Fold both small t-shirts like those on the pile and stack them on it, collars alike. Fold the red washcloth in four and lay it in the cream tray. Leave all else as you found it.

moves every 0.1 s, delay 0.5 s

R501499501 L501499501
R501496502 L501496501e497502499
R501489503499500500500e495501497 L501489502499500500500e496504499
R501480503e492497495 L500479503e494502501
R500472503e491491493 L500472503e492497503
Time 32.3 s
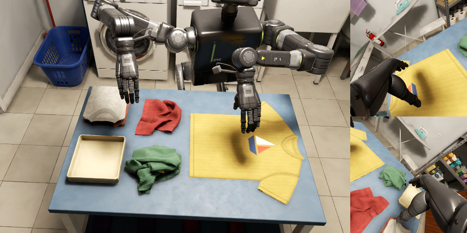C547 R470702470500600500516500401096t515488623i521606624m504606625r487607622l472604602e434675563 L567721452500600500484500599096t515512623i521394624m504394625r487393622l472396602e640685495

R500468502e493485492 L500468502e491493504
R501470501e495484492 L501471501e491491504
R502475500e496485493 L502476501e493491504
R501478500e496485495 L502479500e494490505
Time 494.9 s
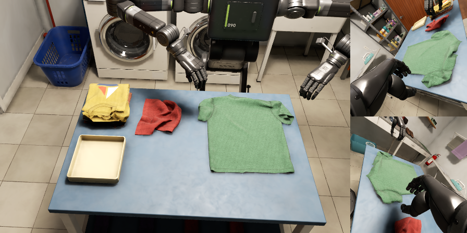C547 R529723507514598489578482440043t515518624i521576625m504576625r488577622l472578610e445674577 L642724492486598490580517557043t515482624i521424625m504424625r488424622l472422609e718672568

hold
hold
hold
L499499499
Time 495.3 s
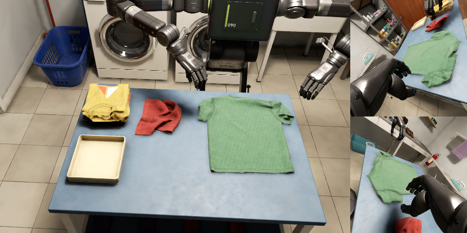C547 R530724507514599490578483440043t515518624i521576625m504576625r488577622l472578610e445674577 L642724492486598490580518557043t515482624i521424625m504424625r488424622l472422609e719672568

B505503503
B514510508
B522516512
B521516512
R503500496 B513510507
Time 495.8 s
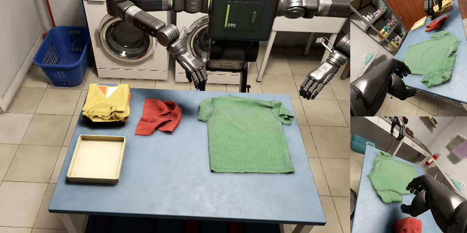C547 R529724507514599490578483440043t515518624i521576625m504576625r488577622l472578610e445674577 L642724492486598489580518557043t515482624i521424625m504424625r488424622l472422609e719673568

hold
hold
hold
hold
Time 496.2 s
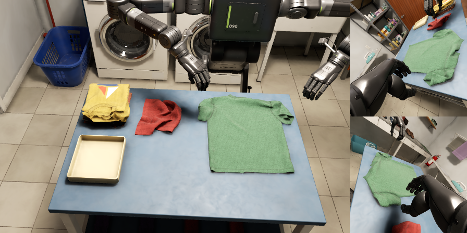C547 R535724500514598490579482442043t515518624i521576625m504576625r488577622l472578610e451673565 L648723488486598489579518559043t515482624i521424625m504424625r488424622l472422609e724672564

hold
hold
hold
hold
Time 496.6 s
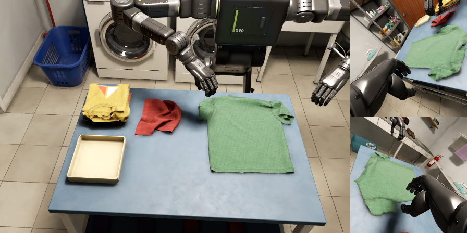C547 R537723498514598490580482442043t515518624i521576625m504576625r488577622l472578610e451674565 L650723486486598489578518560043t515482624i521424625m504424625r488424622l472422609e725673564

hold
hold
hold
L501500499
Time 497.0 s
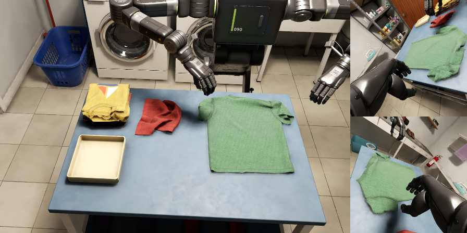C547 R538724497514599490580483442043t515518624i521576625m504576625r488577622l472578610e451674564 L650724485486598489578518560043t515482624i521424625m504424625r488424622l472422609e725672564

L504500497500499500500
L507500495500498500500
L511501493499497501500
L515502490499496501500
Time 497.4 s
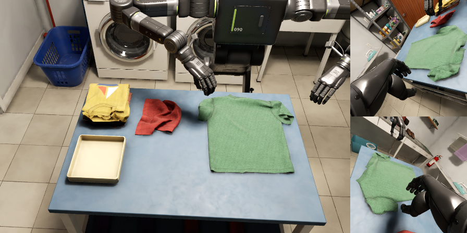C547 R538724497514598490580483442043t515518624i521576625m504576625r488577622l472578610e451674564 L650724486486598489578518560043t515482624i521424625m504424625r488424622l472422609e725672564

L520504488499494501500
L522505486499494501500e499518508
L523507486499494502500e499524508
L523509484499494503500e498528504
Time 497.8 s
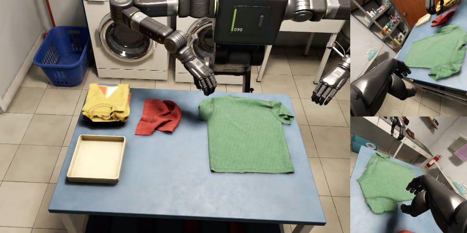C547 R537724497514598490580483442043t515518624i521576625m504576625r488577622l472578610e451674564 L653724484486598488576519562043t515482624i521424625m504424625r488424622l472422609e725674565

L521511483499494503500e497528502
L519517483500495503500e496529499
L514517481500497504500e494532495
L509519479500498504500e491534489
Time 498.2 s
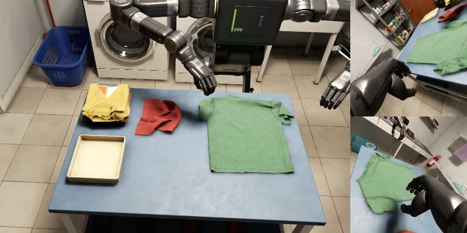C547 R538723497514598490580483442043t515518624i521576625m504576625r488577622l472578610e451674564 L662726479484598486571521567043t515482624i521424625m504424625r488424622l472422609e725681567

L502521478500499504500e489535484
L494522477501501504500e487532478
L486522475501504503500e484530472
L478520473501506502500e482527467
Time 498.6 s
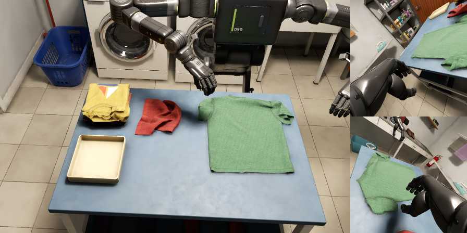C547 R538723497514599490580483442043t515518624i521576625m504576625r488577622l472578610e451674564 L668732473481597484566524571043t515482624i521424625m504424625r488424622l472422609e723692567

L471518472501508502500e480523463
L465514472500510501500e478518459
L461509471499511499500e476511457
L458506473499512497500e475506456
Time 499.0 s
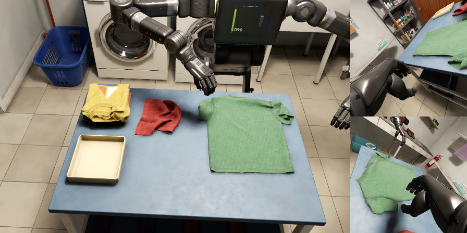C547 R538723497514599490580483442043t515518624i521576625m504576625r488577622l472578610e451674564 L666740464475596486566527570043t515482624i521424625m504424625r488424622l472422609e718705559

L457502473499513495500e474500455
L457498475498514494500e473495455
L460493477497514493500e474490458
L463491479496513492500e474486461
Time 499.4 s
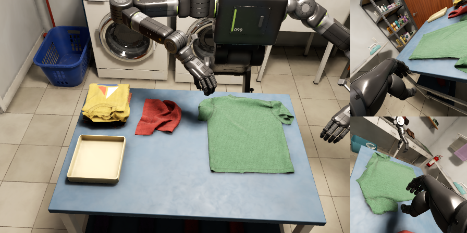C547 R538723497514599490580483442043t515518624i521576625m504576625r488577622l472578610e451674564 L654746453473596490574527562043t515482624i521424625m504424625r488424622l472422609e710713543

L467489481496512491500e476483465
L470487483496511491500e477481468
L475487485496510491500e478481472
L479487486496508492500e480481476
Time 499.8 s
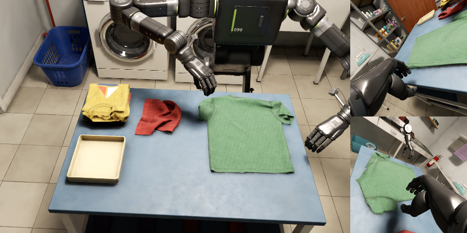C547 R537724497514599490580483442043t515518624i521576625m504576625r488577622l472578610e451674564 L635746442480598493587521544043t515482624i521424625m504424625r488424622l472422609e699712526

L484488489497507492500e483482481
L487489491497506493500e486484484
L491490493497505495500e490487488
L494492496498503496500
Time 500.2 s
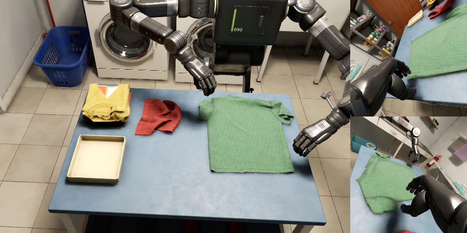C547 R537724497514599490580483442043t515518624i521576625m504576625r488577622l472578610e451674564 L625743436489599491594513531043t515482624i521424625m504424625r488424622l472422609e690705513

L498495498
hold
hold
hold
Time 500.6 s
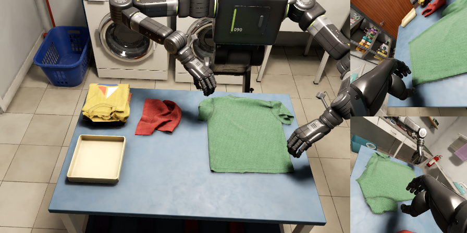C547 R537724497514599490580483442043t515518624i521576625m504576625r488577622l472578610e451674564 L620739431497599487597505523043t515482624i521424625m504424625r488424622l472422609e684698507

hold
hold
L501498501
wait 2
R505499504500499501500
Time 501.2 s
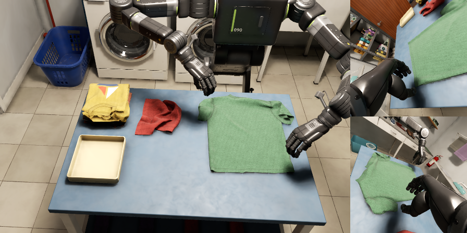C547 R537724497514599490580483442043t515518624i521576625m504576625r488577622l472578610e451674564 L620737431499599487598504522043t515482624i521424625m504424625r488424622l472422609e683697506

R511500507501497502500
R519501510502496503500
R524503513503495504500
R530505516503493505500
R536506518503491505500
R539508518503491505500
R540509518502492505500e523492452
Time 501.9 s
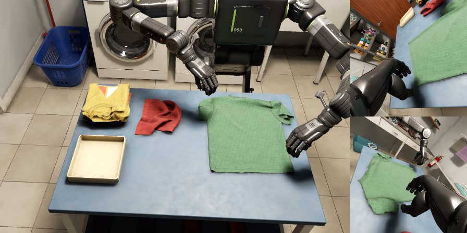C547 R542724499512599493582486445043t515518624i521576625m504576625r488577622l472578610e452673561 L620737431499599486598504522043t515482624i521424625m504424625r488424622l472422609e683697506

R539510517502493505500
R540510515501493504500
R540512514501493503500 L500499502
R540513512501493501500
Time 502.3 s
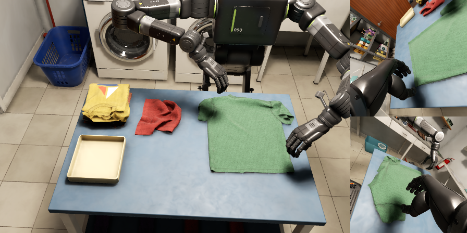C547 R553727505506600497588493453043t515518624i521576625m504576625r488577622l472578610e457671546 L620737431499599487598503522043t515482624i521424625m504424625r488424622l472422609e683697506

R540513510500494501500
R540513507500495500500
R540513506500495500500e540510467
R539514506500495499500
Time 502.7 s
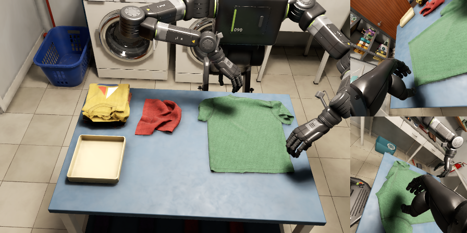C547 R568731510500600500592499462043t515518624i521576625m504576625r488577622l472578610e469670527 L620737431499599487598504522043t515482624i521424625m504424625r488424622l472422609e683697506

R539516505499495499500
R537519505499496499500 L500498501
R531525504500497500500
R523530505500498500500
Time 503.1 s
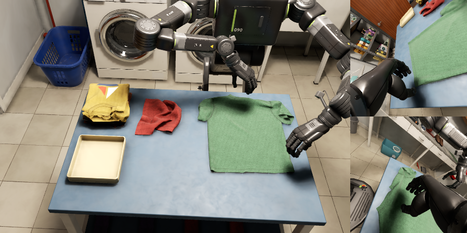C547 R584737513499600501595501469043t515518624i521576625m504576625r488577622l472578610e484674513 L620737431499599487598504522043t515482624i521424625m504424625r488424622l472422609e683697506

R513531504
R505529503
R501522502e502516502
R500516502e501510502
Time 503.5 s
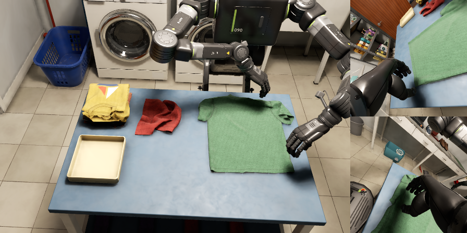C547 R600746515500600500597501475043t515518624i521576625m504576625r488577622l472578610e499682504 L620737431499599487598504522043t515482624i521424625m504424625r488424622l472422609e683697506

R499508501
R499503501
hold
hold
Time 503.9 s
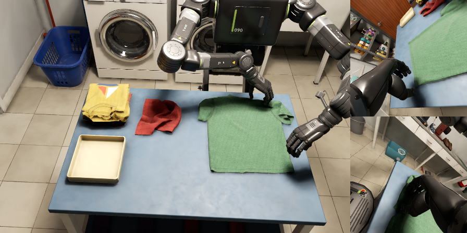C547 R602756516500600500597500475043t515518624i521576625m504576625r488577622l472578610e504691504 L620737431499599486598504522043t515482624i521424625m504424625r488424622l472422609e683697506

hold
hold
hold
R499501502
R500501503
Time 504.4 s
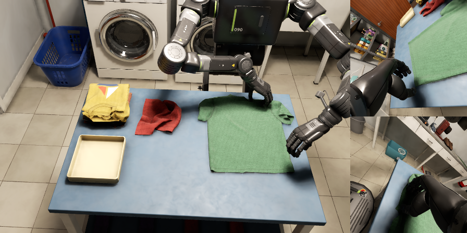C547 R602758516500600500597500475043t515517624i521576625m504576625r488577622l472578610e504692504 L620737431499599487598504522043t515482624i521424625m504424625r488424622l472422609e683697506

R501501505
R501501507
R502501510
R502501511
R502501511t502500501m501501501
R502501510t503500501
R502501508
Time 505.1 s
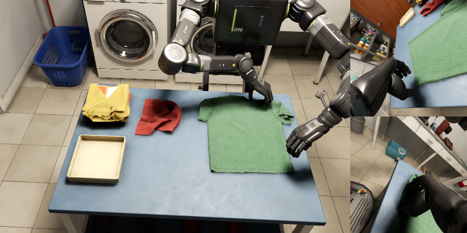C547 R603758517500600500597500475044t514517624i521576625m504576625r488577622l472578610e505693504 L620737431499599487598504522043t515482624i521424625m504424625r488424622l472422609e683697506

R501501506
R500501504t504501500
hold
hold
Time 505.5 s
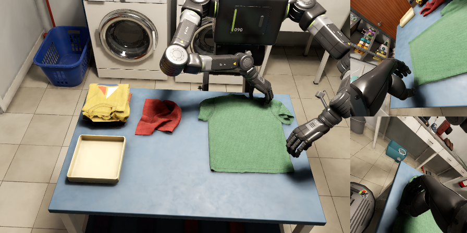C547 R604758520500600500597500475044t513517625i521576625m504576626r488577622l472578610e506695504 L620737431499599487598504522043t515482624i521424625m504424625r488424622l472422609e683697506

Rm499500500
hold
hold
R499497502t503500499
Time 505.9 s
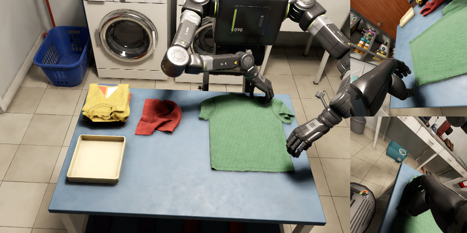C547 R605758521500600500597500475044t515517625i521576625m504576626r488577622l472578610e507695503 L620737431499599487598504522043t515482624i521424625m504424625r488424622l472422609e683697506

R499493502m500500499
R499486501
R501481500t499500500
R507479496t498500500
R514480491500499501500e516479491
R520484486500499502500t498500500
R523487484501499502500
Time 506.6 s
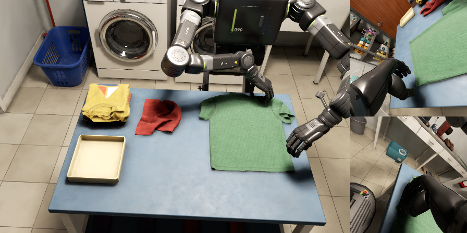C547 R605757522500600500597500475043t518518624i521576625m504576625r488577622l472578610e507694503 L620737431499599487598504522043t515482624i521424625m504424625r488424622l472422609e683697506

R524491483501499502500
R524493482500498502500
R523495482500498502500
R523496481500498502500
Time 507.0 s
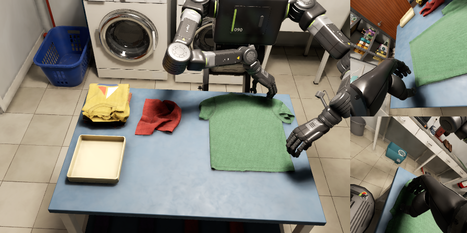C547 R608749519499600500597501476043t516518624i521576625m504576625r488577622l472578610e512687500 L620737431499599487598504522043t515482624i521424625m504424625r488424622l472422609e683697506

R522499480
R521502480500498501500
R518504482500498502500e520498499
R514504485500498502500e518498500
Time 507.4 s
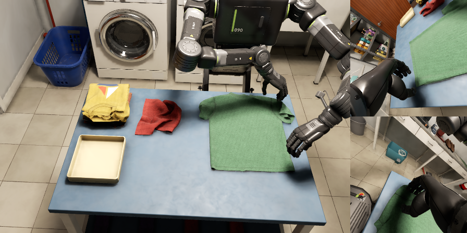C547 R618746512496600501597504478043t515518624i521576625m504576625r488577622l472578610e521683498 L620737431499599487598504522043t515482624i521424625m504424625r488424622l472422609e683697506

R510503488e513499500
R507502492500499500500
R503502496
hold
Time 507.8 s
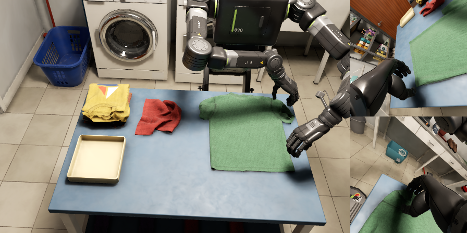C547 R626746504493600502598507480043t515518624i521576625m504576625r488577622l472578610e530682497 L620737431499599487598504522043t515482624i521424625m504424625r488424622l472422609e683697506

hold
hold
hold
hold
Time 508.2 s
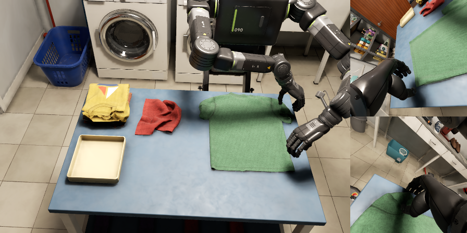C547 R630748499491600502598509482043t515518624i521576625m504576625r488577622l472578610e534682497 L620738431499599487598504522043t515482624i521424625m504424625r488424622l472422609e683697506

R498498502
hold
R499498502
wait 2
R499499502 L498501500
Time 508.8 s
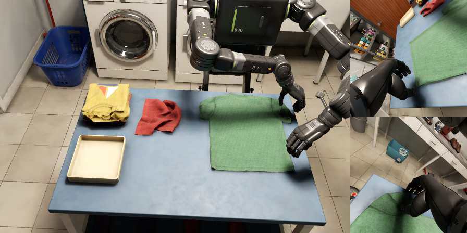C547 R630748499492600502598509482043t515518624i521576625m504576625r488577622l472578610e534682497 L620737431499599487598504522043t515482624i521424625m504424625r488424622l472422609e683697506

R498499503500499498500 L496504499
R498500505499499497500 L494508497501500500500
R497501505499499496500 L493511496
R497502506499499496500 L493515495501501500500
R497504507500498496500 L493518494501501499500
R498506507500498497500 L493520495502500499500
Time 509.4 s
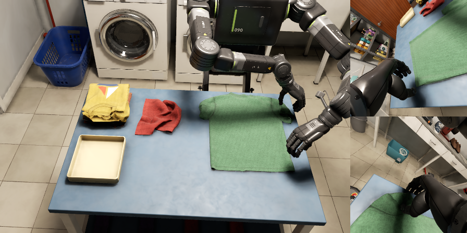C547 R630748500492600502598509482043t515518624i521576625m504576625r488577622l472578610e533682497 L620738431499599487598504522043t515482624i521424625m504424625r488424622l472422609e683697505

R498508506500499497500 L493521496
R498510504 L495522497
R498512503 L496521498
R499513503 L498519499
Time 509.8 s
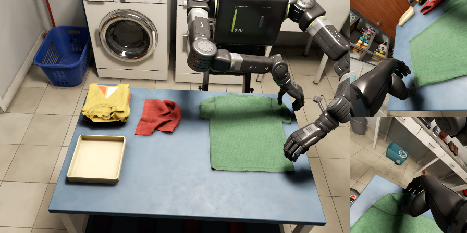C547 R630749501497600500599503484043t515518624i521576625m504576625r488577622l472578610e530684497 L617743429499599488598504521043t515482624i521424625m504424625r488424622l472422609e678699504

R499514503 L498515500
R499512502 L499511500
R499508501 L499508501
R499504501 L499504501
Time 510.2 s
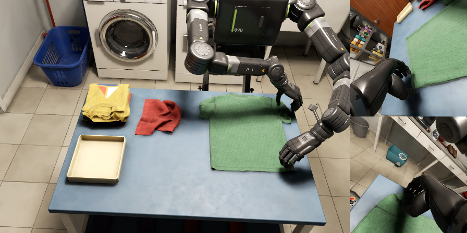C547 R629753503500600500599500485043t515518624i521576625m504576625r488577622l472578610e529688498 L615752427500599490598502522043t515482624i521424625m504424625r488424622l472422609e673703503

hold
Rt501500501m500500501
Lt501500500
hold
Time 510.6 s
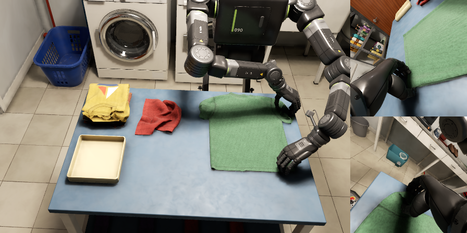C547 R629758504500600501599500485043t515518624i521576625m504576625r488577622l472578610e529691499 L615758426500599490598502522043t515482624i521424625m504424625r488424622l472422609e672705503

hold
R497501501t501505500i500495500m500494500r500494500l500496500 L498501501t501495500i500504500m500505500r500505500l500506500
R496501501 L497501501
R495501501t500505500i500495500m500494500r500494500 L496501500i500504500m500505500r500505500l500506500
R496501501t500505500i500495500m500494500r500494500l500496500 L496501500t500495500i500504500m500505500r500505500l500505500
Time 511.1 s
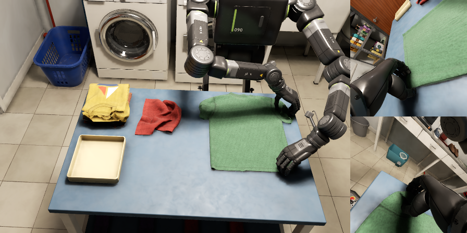C547 R629758504500600500599500485043t515518625i521576625m504576626r488577622l472578610e529691499 L615758426500599489598502522043t515483624i521424625m504424625r488424622l472422609e671705503

R496501501t500505500m500494500r500494500l500496500 L496501500t500495500i500504500m500505500r500505500l500505500
R496501501t500505500i500495500m500494500r500494500l500495500 L496501500t500495500i500504500m500505500r500505500l501505500
R495501501t500506500i500495500m500494500r500494500l500495500 L496502500t500494500i500504500m500505500r500505500l501505500
R495501501t500506500i500495500m500494500r500494500l500494500 L496502500i500503500m500505500r500505500l500505500
R495501501t500506500i500495500m500494500r500494500l501494500 Lt501493499i500503500m500505500r500505500l500505500
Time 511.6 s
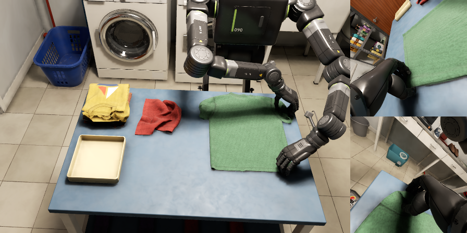C547 R628758504500600500599500485034t515521625i521571625m504570626r488570622l472575610e528691499 L614758426500599490598502522036t515480624i521428625m504430625r488429622l472428609e670705503

R496501501t500506499i500495500m500494499r500494500l501494500 L496502501t501493499i500503500m500505500r500505500l500505500
R496501501t501506499i500495500m500494499r500494500l500494500 L496502501t501493500i500503501m500505500r500505500l500505500
R496501501t500506500i500495500m500494500r500494500l500494500 L496501501i500503501m500505500r500505500l500505500
R495501501i500495500m500495500r500494499l500494500 L496501501t500495500i500503501m500505500r500505500l500505500
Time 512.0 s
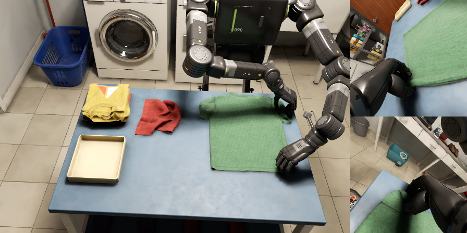C547 R627758504500600500599500485022t515526625i521564625m504562626r488562622l472568610e527691499 L613758426500599489598502522027t514476625i521433625m504436625r488436622l473435609e669705502

R496501501t500505500i500495500m500495500r500494499l500494500 L496502500t500494500i500505500m500505500r500505500l500505500
R496501501t500506500i500494500m500494500r500495500l500494499 L497502500t500494500i501505500m500505500r500505500l500505500
R496501501t500506499i500494499l500494499 L498502501t500494500i501505500m500506500r500505500l500505500
Rt500507500i500493498l500495500 L499502501t500493499i500505500m500506499r500505500l501504500
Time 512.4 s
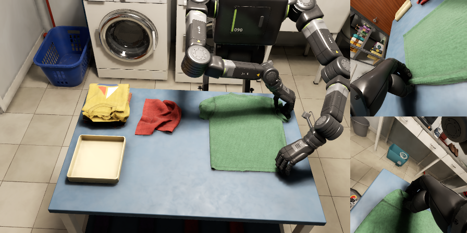C547 R626758504500600500599500485009t515532624i521558625m504555625r488555622l472560610e526691499 L612758425500599489598503522015t515470625i521438625m504442625r488442622l472441609e669705502

Rt501512496i499492497m501494497 Lt500492499i500505500m500505499r500504500
R498502501t503529487i498483493m502489494 Lt500494499i500506499
Rt506544475i497474488m502485491 Lt500495499
R499502501500500500500t507548470i497471485m502483490 Lt502476492i499511496m501507497
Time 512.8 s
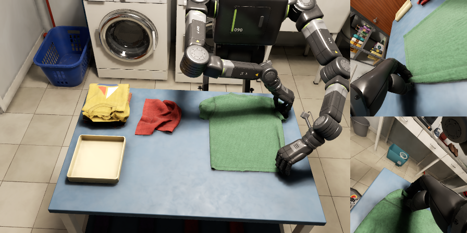C547 R625758504500600500599500485001t515536625i521553626m503550627r487548622l472552609e525691499 L610758425499599489598503522003t515465625i521445625m504448626r487449622l472448609e668705502

Lt505460481i498519491m502512494
Lt508449469i497526486m502516491
hold
hold
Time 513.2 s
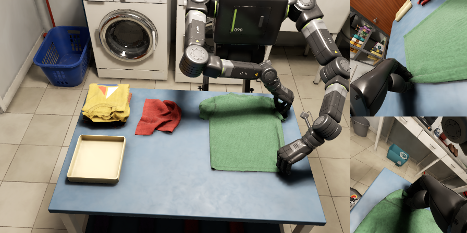C547 R625758504500600500599500485000t515537625i520552626m505550627r487547622l472549609e525691499 L610758425499599489598503522002t515466626i521448626m503450626r487453622l473451609e667705501

R498499501500500499500 L500501502
R497497501500500498500e495497500 L499500502500500499500t506452470i497528485
R495493501500500497500 L498498502500500497500
R495489501499500496500 L497495502500500496500
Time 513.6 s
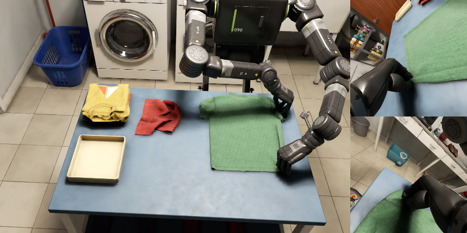C547 R625758504500600500599500485000t515537625i522551626m503549627r488547622l472549609e525691499 L610758425500599489598503522000t515462625i521447626m504450627r487453622l473451609e667705501

R494486501499500495500 L496491503499500496500t506452470
R493484501500500494500 L496489502499500496500t505458477i497525488m502514492e501490497
R494485501500500494500 L496489502499500496500t503465483i497521491m501512494
R495486501500500494500 L496490502499500496500t502473489i498517493m502509495
R496490501500500496500 L497492502499500497500t501475490
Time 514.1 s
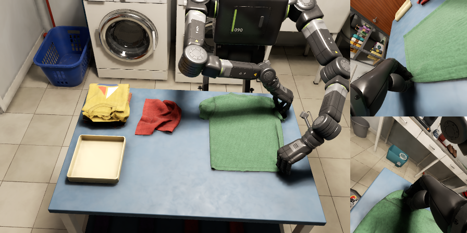C547 R624757504503600500599497485000t515538625i522551626m503549627r488547622l472549609e522690499 L610758425502599489598501522000t516461625i522447626m504450627r487453622l473451609e667704501

R497493501500500497500 L498494501499500497500
R498496501
hold
hold
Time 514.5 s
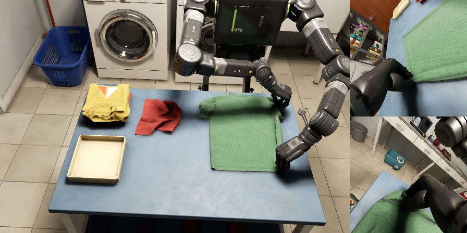C547 R622751504510599499598490485000t515538625i522551626m503549626r488547622l472549609e516690500 L609754426507599488598496522000t517460625i523446627m505450627r487453622l473451609e668701500

R500499501
hold
hold
hold
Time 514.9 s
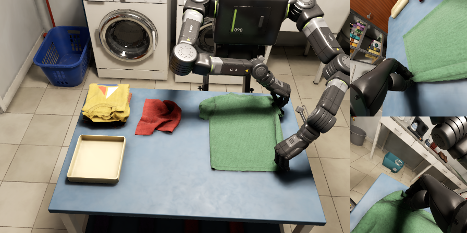C547 R621749504514599499598486485000t515538625i522551626m503549626r488547622l472549609e514690500 L608753426510599487597493522000t517460625i524446627m506450627r487453622l473451609e668700500

L499499501
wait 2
R497496501500500499500 L498497501
R495493501500500498500 L498496502500500499500
R493490501500500496500 L497494502500500497500
R491488502499500494500 L496494502500500496500
R487485502499500492500 L494492501499500495500
R483483502500500491500 L493492502499500494500
R481483501500500489500 L492492502499500492500
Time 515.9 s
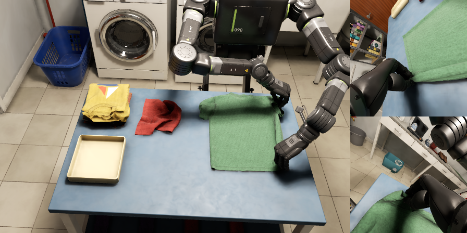C547 R621748504515599500598485485000t515538625i522551626m503549626r488547622l472549609e513690501 L608752426510599487597493522000t517460625i524446627m506450627r487453622l473451609e667700500

R479485502500500488500 L491493502499501491500
R477489502499500487500 L490494502499501490500
R476494502499500486500 L489496502498500490500
R475499502500500486500 L489498502498500490500
